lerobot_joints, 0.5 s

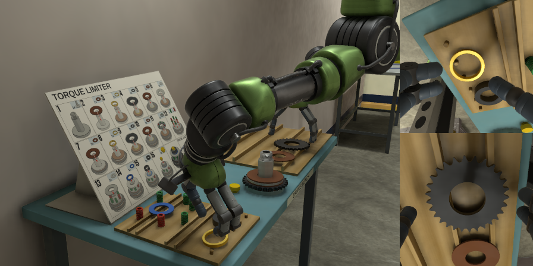R joints -33 -29 108 -30 -50 -129, 302 -126 59, 0 0 -100, -100 6 0, 116, tips 0 -67 145, 12 66 147, -12 66 146. L joints 63 -2 84 40 -93 91, 284 469 48, -9 -17 -98, 88 -47 0, 48, tips 0 32 132, 12 -32 133, -12 -32 134. Torso joints 838. Base. Camera 14 1018 392, 46 -85 -28, -88 -47 0
{"right_j1.pos": -33.2, "right_j2.pos": -29.0, "right_j3.pos": 108.2, "right_j4.pos": -30.5, "right_j5.pos": -49.5, "right_j6.pos": -129.3, "right_grip.pos": 92, "right_thumb_x.pos": 0.0, "right_thumb_y.pos": -67.5, "right_thumb_z.pos": 145.2, "right_index_x.pos": 11.5, "right_index_y.pos": 65.8, "right_index_z.pos": 146.7, "right_middle_x.pos": -11.5, "right_middle_y.pos": 66.3, "right_middle_z.pos": 146.2, "left_j1.pos": 63.3, "left_j2.pos": -2.1, "left_j3.pos": 83.9, "left_j4.pos": 39.8, "left_j5.pos": -93.2, "left_j6.pos": 90.7, "left_grip.pos": 38, "left_thumb_x.pos": 0.0, "left_thumb_y.pos": 32.3, "left_thumb_z.pos": 132.3, "left_index_x.pos": 11.5, "left_index_y.pos": -32.4, "left_index_z.pos": 133.2, "left_middle_x.pos": -11.5, "left_middle_y.pos": -32.4, "left_middle_z.pos": 133.9, "t1.pos": 837.6, "forward.pos": 0.0, "left.pos": 0.0, "turn_left.pos": 0.0}

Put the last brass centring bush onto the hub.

{"right_j1.pos": -33.2, "right_j2.pos": -29.0, "right_j3.pos": 108.2, "right_j4.pos": -30.5, "right_j5.pos": -49.5, "right_j6.pos": -129.3, "right_grip.pos": 92, "right_thumb_x.pos": 0.0, "right_thumb_y.pos": -67.4, "right_thumb_z.pos": 145.3, "right_index_x.pos": 11.5, "right_index_y.pos": 65.8, "right_index_z.pos": 146.8, "right_middle_x.pos": -11.5, "right_middle_y.pos": 66.4, "right_middle_z.pos": 146.2, "left_j1.pos": 63.3, "left_j2.pos": -2.0, "left_j3.pos": 82.9, "left_j4.pos": 39.8, "left_j5.pos": -92.5, "left_j6.pos": 90.0, "left_grip.pos": 35, "left_thumb_x.pos": 0.0, "left_thumb_y.pos": 31.6, "left_thumb_z.pos": 129.4, "left_index_x.pos": 11.5, "left_index_y.pos": -29.9, "left_index_z.pos": 131.2, "left_middle_x.pos": -11.5, "left_middle_y.pos": -30.2, "left_middle_z.pos": 130.4, "t1.pos": 837.6, "forward.pos": 0.0, "left.pos": 0.0, "turn_left.pos": 0.0}
